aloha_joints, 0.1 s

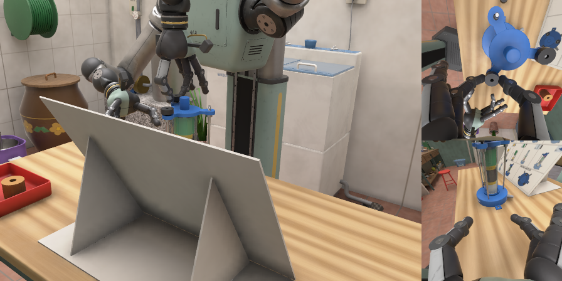R joints 24 28 -36 115 -58 -5 134, 432 92 93, 6 94 -34, 100 -6 1, 70, tips 0 -44 145, 23 103 129, 0 43 146, -23 102 129. L joints -33 138 44 126 -65 30 -4, 429 245 209, -1 0 -100, 98 21 0, 21, tips 0 20 145, 23 -82 144, 0 -18 146, -23 -86 142. Torso joints 647. Camera 969 977 438, -62 -70 -35, -75 66 2
[-0.580, 2.402, 0.773, 2.205, -1.143, 0.525, -0.072, 0.16, 0.000, 0.020, 0.145, 0.023, -0.082, 0.144, 0.000, -0.018, 0.146, -0.023, -0.086, 0.142, 0.415, 0.493, -0.632, 2.008, -1.011, -0.085, 2.333, 0.55, 0.000, -0.044, 0.145, 0.023, 0.103, 0.129, 0.000, 0.043, 0.146, -0.023, 0.102, 0.129, 0.647]

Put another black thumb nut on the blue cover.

[-0.570, 2.413, 0.759, 2.206, -1.128, 0.525, -0.548, 0.05, 0.000, 0.009, 0.140, 0.023, -0.082, 0.144, 0.000, 0.000, 0.139, -0.023, -0.089, 0.140, 0.415, 0.493, -0.632, 2.007, -1.010, -0.084, 2.332, 0.56, 0.000, -0.046, 0.145, 0.023, 0.103, 0.129, 0.000, 0.043, 0.146, -0.023, 0.102, 0.129, 0.647]
